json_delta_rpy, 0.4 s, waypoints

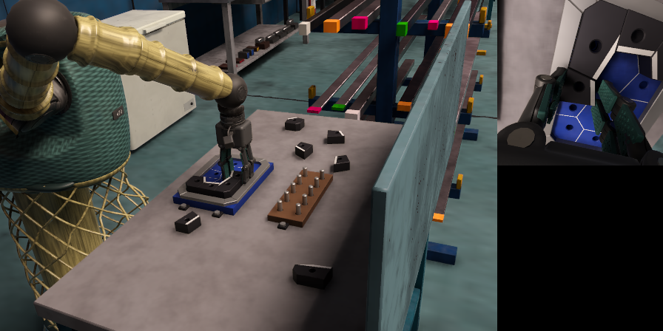R 623 -138 52, 0 0 -100, -99 15 0, 47. Base. Camera 1035 -1237 687, -29 84 -47, 95 29 -8

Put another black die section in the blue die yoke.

{"arm": {"position": {"x": -0.2, "y": -0.2, "z": -0.2}, "rotation": {"roll": 0.0, "pitch": -0.1, "yaw": -0.1}, "grip": 0.51}}
